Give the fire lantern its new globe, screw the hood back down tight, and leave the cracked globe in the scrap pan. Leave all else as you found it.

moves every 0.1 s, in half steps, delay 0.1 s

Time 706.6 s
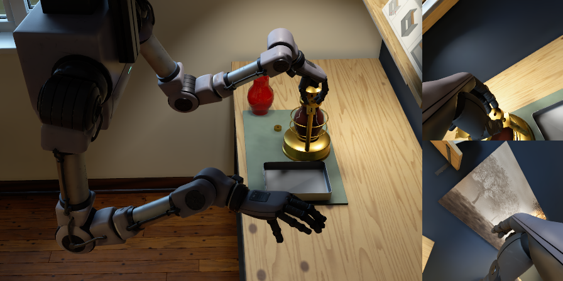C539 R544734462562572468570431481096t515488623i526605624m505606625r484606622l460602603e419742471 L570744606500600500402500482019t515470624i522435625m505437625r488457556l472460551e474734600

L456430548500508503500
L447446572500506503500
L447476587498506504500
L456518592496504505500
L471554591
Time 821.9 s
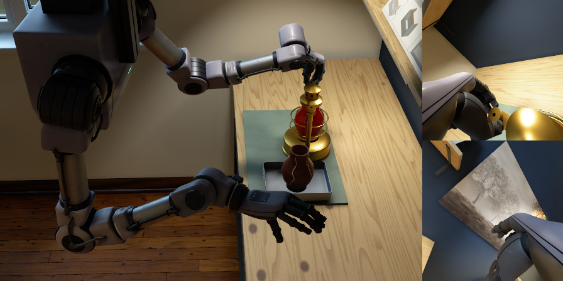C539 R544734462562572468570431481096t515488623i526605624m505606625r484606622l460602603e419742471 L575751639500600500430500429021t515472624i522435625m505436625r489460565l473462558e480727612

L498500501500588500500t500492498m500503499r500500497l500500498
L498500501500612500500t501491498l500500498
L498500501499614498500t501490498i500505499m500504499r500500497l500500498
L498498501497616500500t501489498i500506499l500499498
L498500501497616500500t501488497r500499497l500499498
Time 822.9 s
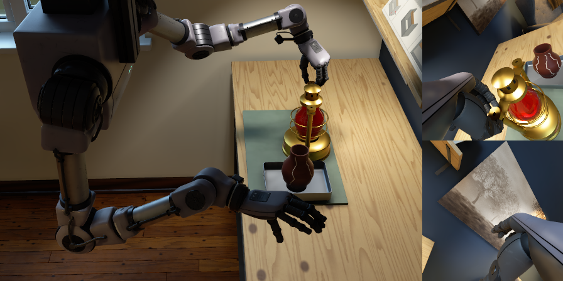C539 R544734462562572468570431481096t515488623i526605624m505606625r484606622l460602603e419742471 L575751639500600501433500574021t516471624i522435625m505436625r488459558l472461552e484710635

L500500500500414503500t500500499i500499500m500499500
L499500498500390500500t500501500i500499500m500499500
L500500497499382498500t500502500i500497500m500498500
L502498499500384497500t500502500
L504498499502382499500m500499499
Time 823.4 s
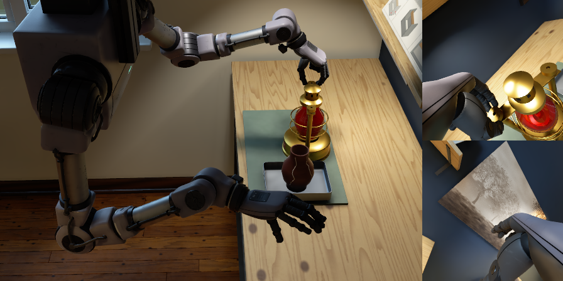C539 R544734462561572468570431481096t515488623i526605624m505606625r484606622l460602603e419742471 L574751639499600500401499514026t516473624i522432625m505433626r489460558l473461554e472719634

L504500499502380499500t500501500i500501500m500499500r500500503l500501502
L503502498502390499500t499499500i500502500m500502500r500500508l500502506
L502500499503428500500t499496500i500505500m500504500r500500507
Lt500496500i500505500m500505500
L500500503501494502500t500499500i499505500m500505500
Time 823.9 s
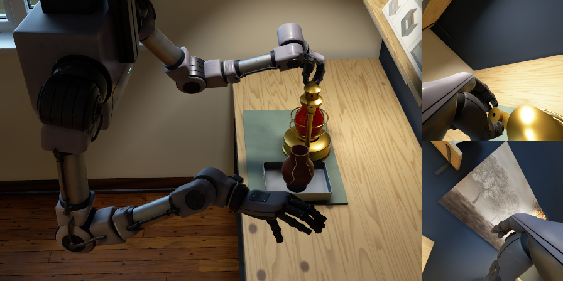C539 R544734462562572467570431481096t515488623i526605624m505606625r484606622l460602603e419742471 L575751639501600499429500430025t515473624i522433625m505434625r489460565l473463559e479727613

L498500501501504502500i500501500m500501500
L499500498500544500500t500493499i500502499m500501499r500500499l500500499
L497502500500588500500t501488497i500504498m500503498r500500497l500500498
L497500502500612500500t501487497i500506498m500505498l500500497
L498500501500620500500r500500497
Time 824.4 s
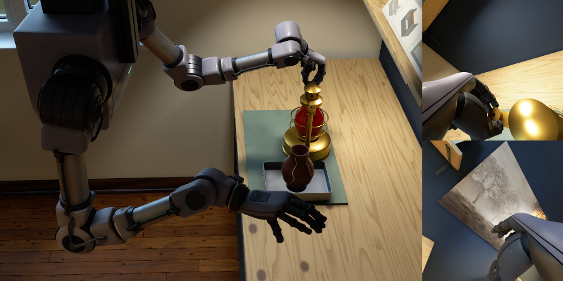C539 R544734462562572468570431481096t515488623i526605624m505606625r484606622l460602603e419742471 L575751639500600500413500451021t515471624i522435625m505436625r489460565l473463558e475726619

L498500501499616498500i499508498m500506498r500500497l500500498
L498500501497616500500r500500497l500500498
L498498501497616500500r500500497l500500498
L498498501497610500500t500492498i500506499m500504499
L498498501497572500500t500497499i500502499m500501499r500500501l500500501
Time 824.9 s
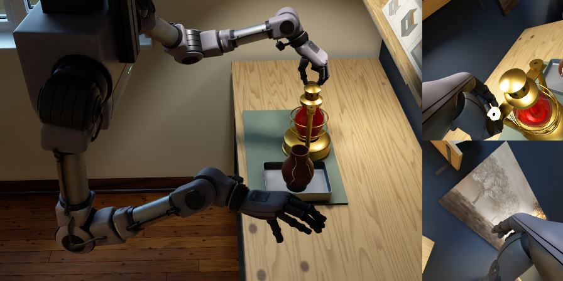C539 R544734462562572468570431481096t515488623i526605624m505606625r484606622l460602603e419742471 L575751639499600501414499551020t516471624i522435625m505436625r489460560l473463555e477714636

L500498500499520498500t500501500i500499500m500500499
L497500500500458500500m500499500
L500498500500412500500i500499500m500499500
L499500498498392501500t500501500i500499500m500499500
L500500497499384498500t500502500i500498500m500498500
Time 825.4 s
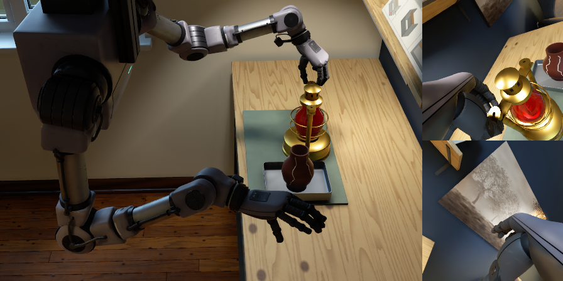C539 R544734462562572468570431481096t515488623i526605624m505606625r484606622l460602603e419742471 L574751640499600501415499552023t516472624i522433625m505434625r489460561l473463556e477713637

L503500498499382498500
L503500498502384499500
L503500500503382500500t500501500m500499500r500500502l500500501
L502500499503388500500t500498500i500502500m500501500r500500505l500500504
L502500499502430499500t500495500i499506500m500505500
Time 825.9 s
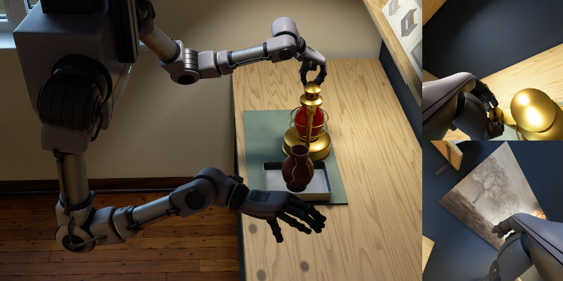C539 R544734462561572468570431481096t515488623i526605624m505606625r484606622l460602603e419742471 L575751639500600499412499453027t515474624i522431625m505432625r489460561l473463556e475726620

Lr500500503
L500500503501494502500t500501500i499506500m500505500
L500500500501506502500t500496499i500502499m500501499
L500502500501544502500t500491498i500504499m500502499r500500498l500499498
L497502500501588502500t501485496i500505498m500503498r500500497l500500497
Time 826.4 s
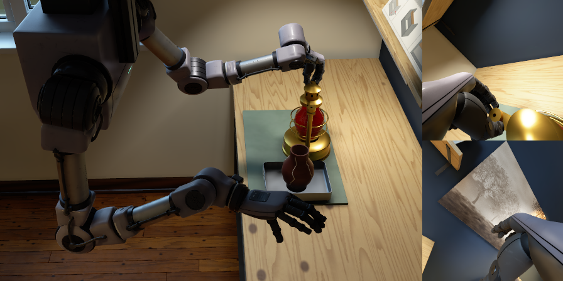C539 R544734462562572468570431481096t515488623i526605624m505606625r484606622l460602603e419742471 L575751639500600500429500429022t515473625i522436626m505436625r489460566l473463560e480727612

L496500501500612500500i500506498m500505498r500500497
L497500500499616498500i499508498r500500497l500500498
L498500501497620500500r500500497l500500498
L498500501497618500500t500488497m500506498r500500497l500500498
L498500501497620500500r500500497l500500498
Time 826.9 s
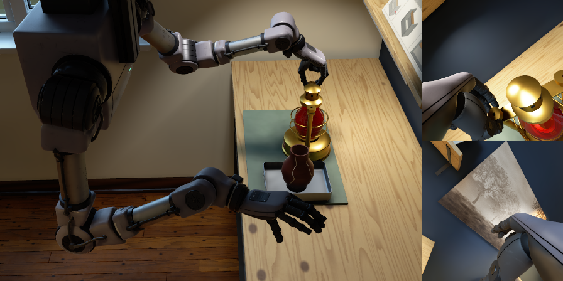C539 R544734462562572468570431481096t515488623i526605624m505606625r484606622l460602603e419742471 L575751639499600501401499512020t516471624i522435626m505436625r489460561l473462556e472719633

L498500501499610498500t500491498i500506498m500504499
L498498501499570498500t500497499i500502499m500501499r500500501l500500501
L498498501498520501500t500500499i500499500m500499500r500500502
L498500501498460501500t500501500
L500498500500414500500i500499500m500499500
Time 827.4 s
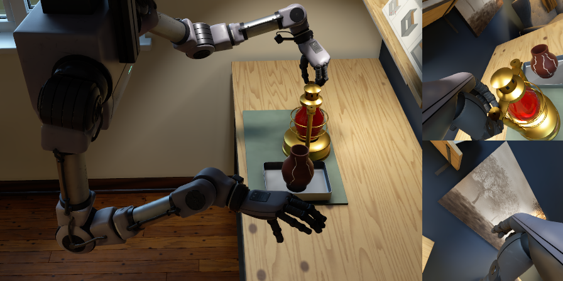C539 R544734462562572468570431481096t515488623i526605624m505606625r484606622l460602603e419742471 L574751639500600500433500574022t516471624i522434626m505435625r489460560l473463555e484710635

L498500497500390500500t500501500
L502500496500384500500t500502500i500498500m500497500
L503500498499382498500
L503500500500382497500t500501500
L502500499502380499500i500499500r500500503l500500502
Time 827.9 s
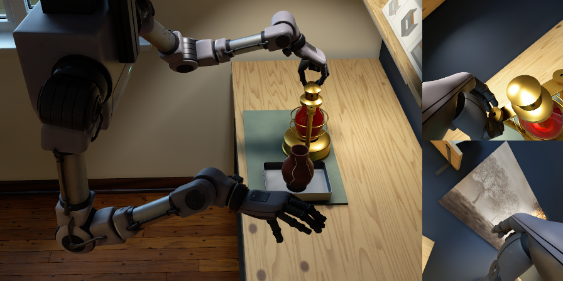C539 R544734462562572468570431481096t515488623i526605624m505606625r484606622l460602603e419742471 L575751639499600499400499493027t516474624i522431626m505432625r489460561l473462555e472721630

L502500499501390502500t499499500i500504499m500501500r500500505l500500504
L503500498501428502500t499496500i499507499m500505500
L502500499503474500500
Lt500499500i500499500m500505500r500500501
Li500501500m500501500
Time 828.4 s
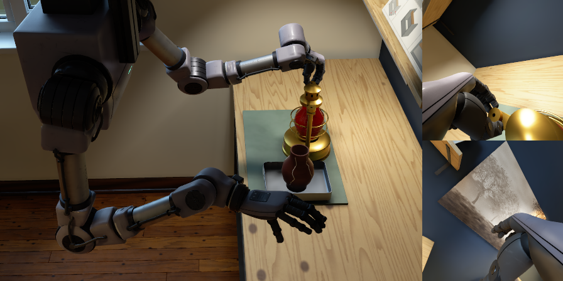C539 R544734462562572468570431481096t515488623i526605624m505606625r484606622l460602603e419742471 L575751639500600499430500428023t515473624i522435625m505435625r489460565l473462559e480727612

Lt501494499i500504499m500502499r500500499l500500499
Lt501491498i499506499m500503498r500500497l500500497
L498500501500508500500
L498500501500546500500r500500497l500500498
L498502501500588500500t500492498r500500497l500500498
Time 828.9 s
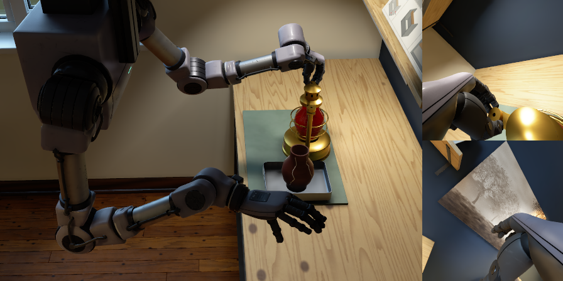C539 R544734462562572468570431481096t515488623i526605624m505606625r484606622l460602603e419742471 L575751639500600500426500432021t515472624i522435626m505436625r489460563l473462556e479727613

L498500501500610500500t500491498i500506498m500504499l500500498
L497500500500614500500t500490497r500500497l500500498
L497500500500616500500t500489497i499507498m500504499l500499498
L497500502497618500500m500505498r500499497l500499498
L497500502497618500500l500499498
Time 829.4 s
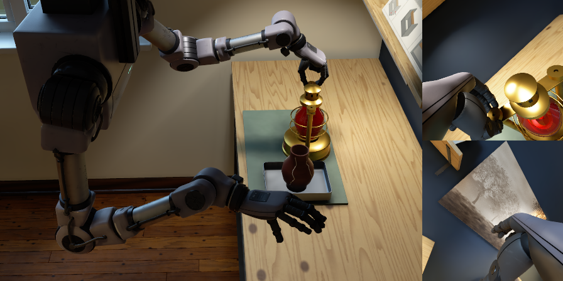C539 R544734462562572468570431481096t515488623i526605624m505606625r484606622l460602603e419742471 L575751639499600501403499523020t515471624i522435625m505436625r489460559l473462553e472719633

L498500501497610500500t500492498i500506499m500504499
L498498501497570500500t500497500i500502500m500501500r500501501l500500501
L500498500497520500500t500501500i500500499m500499500
L498500501500458500500i500499500
L500500500501414502500t500501500m500499500
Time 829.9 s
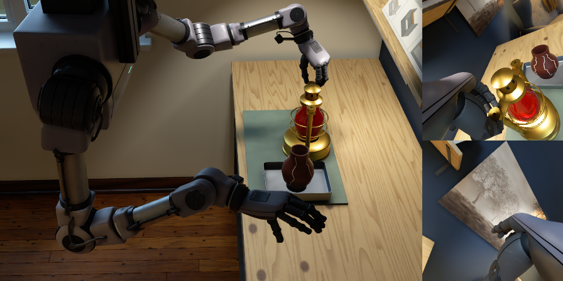C539 R544734462562572468570431481096t515488623i526605624m505606625r484606622l460602603e419742471 L575751639500600500430500572023t515472624i522434625m505435625r489460558l473461553e484710635

L499500498500392500500i500499500m500499500
L500500497499384498500t500502500i500499500m500498500
L503500498499382498500
L503500500500382500500t500501500i500499500
L503500500502382499500m500499500r500500502l500501501
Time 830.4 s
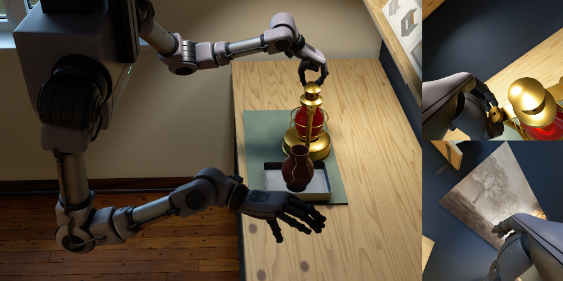C539 R544734462561572468570431481096t515488623i526605624m505606625r484606622l460602603e419742471 L575751639500600499401499483027t515474624i522432626m505432625r489460558l473461553e472721630

L502500499503390500500t500499500i500504499m500502500r500500508l500501506
L502500496503428500500t500495500i499506500m500505500
hold
L500500503t500499500i500499500m500501500
L498500501501506502500t501495499i500502499m500502499
